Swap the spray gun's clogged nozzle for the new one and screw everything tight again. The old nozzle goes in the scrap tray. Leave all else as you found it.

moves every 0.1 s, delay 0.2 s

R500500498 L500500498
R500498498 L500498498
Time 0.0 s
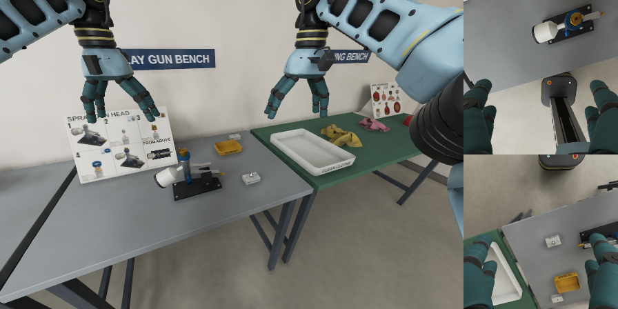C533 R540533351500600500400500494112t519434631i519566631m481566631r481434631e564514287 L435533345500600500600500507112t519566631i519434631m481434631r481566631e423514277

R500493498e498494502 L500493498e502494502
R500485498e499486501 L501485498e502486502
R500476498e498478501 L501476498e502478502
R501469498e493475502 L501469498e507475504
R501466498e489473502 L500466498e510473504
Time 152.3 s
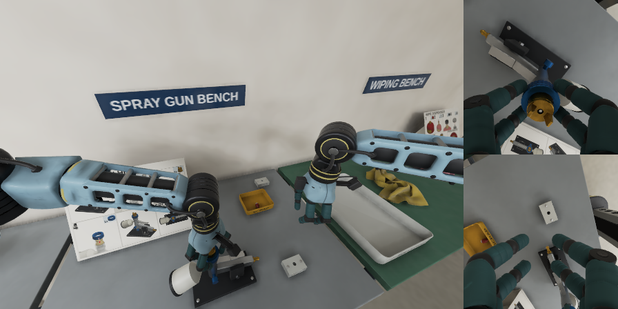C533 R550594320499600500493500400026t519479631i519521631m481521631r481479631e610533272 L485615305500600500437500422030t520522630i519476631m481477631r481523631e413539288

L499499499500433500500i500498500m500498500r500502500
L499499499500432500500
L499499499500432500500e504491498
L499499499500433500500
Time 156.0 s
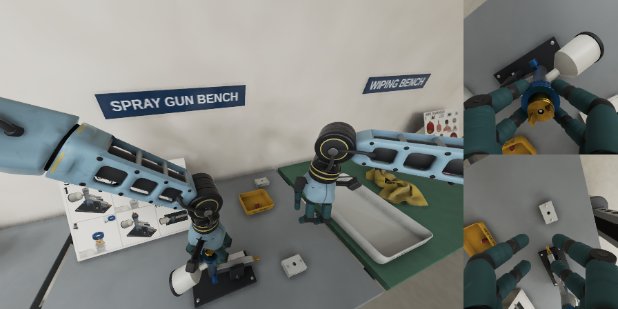C533 R550594320499600500493500400026t519479631i519521631m481521631r481479631e610533272 L485615305500600500403500523023t520519630i519480630m481480630r481520630e433511277

L499499498500521500500i500532483m500532483
L499499498500534500500
L499499498500547500500
L499499498500558500500t499477489i500536479m500536479r500465480
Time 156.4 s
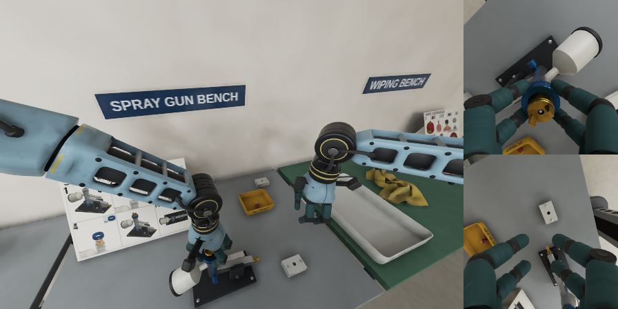C533 R550594320499600500493500400026t519479631i519521631m481521631r481479631e610533272 L485615305500600500407500537022t520519630i519480630m481481630r481519630e432511277

L499499498500565500500t499474486i500540474m500540474r500461475
L499499498500569500500t499471484i500543470m500543470r500458471e485518510
L499499498500571500500t499472484
L499499498500571500500
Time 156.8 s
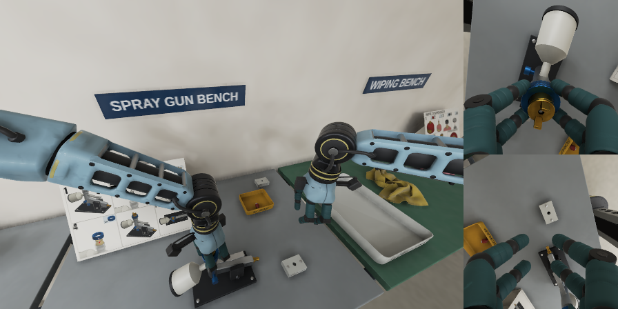C533 R550594320499600500493500400026t519479631i519521631m481521631r481479631e610533272 L485615305500600500449500586021t520518629i519481630m481481630r481519630e427516280

L499499499500571500500t498472485
L499499499500571500500
L499499499500571500500e489516507
L499499499500571499500
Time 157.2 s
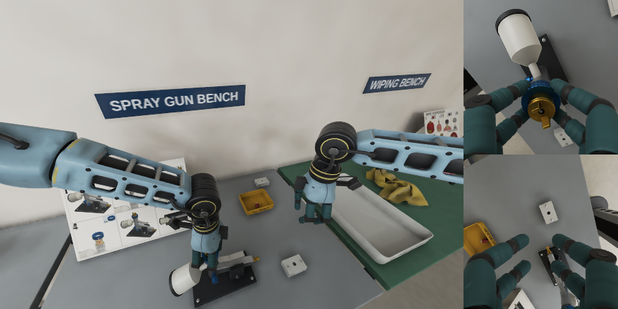C533 R550594320499600500493500400026t519479631i519521631m481521631r481479631e610533272 L485615305500600500527501596021t521518629i519481630m481482630r481519630e422522283

L499499499500571499500
L499499499500571499500e491514504
L499499499501571499500
L499499499501571499500
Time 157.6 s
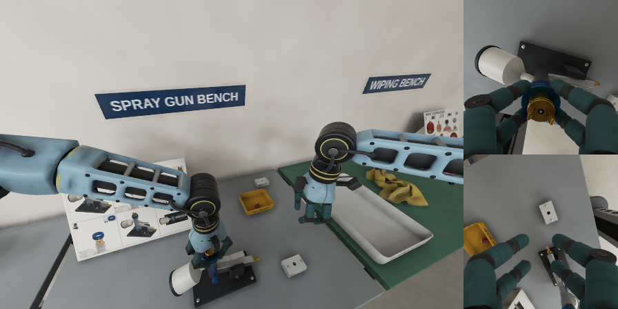C533 R550594320499600500493500400026t519479631i519521631m481521631r481479631e610533272 L485615305500600499589501546021t520518629i519481630m481482630r481519629e418527286

L499499499500571499500
L500499499500572500500e495511504
L500499499500572500500
L500499499500571500500
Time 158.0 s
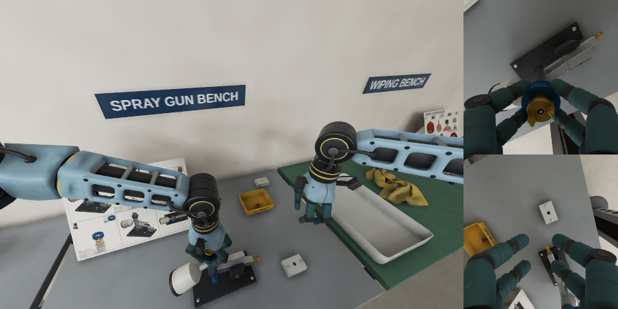C533 R550594320499600500493500400026t519479631i519521631m481521631r481479631e610533272 L485615305500600500594500467021t520518629i519481630m481482630r481519629e416532287

L500499499500571499500
L500499499500571499500e494509501
L500499499500571499500
L500499498500571500500
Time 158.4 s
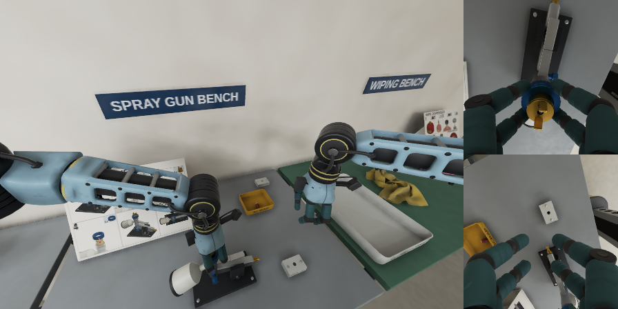C533 R550594320500600500493500400026t519479631i519521631m481521631r481479631e610533272 L485615305500600500540500408021t520518629i519481630m481482630r481519629e414536288

L500499498500571500500
L500499498500571500500e497509502
L500499498500559500500
L500499498500538500500
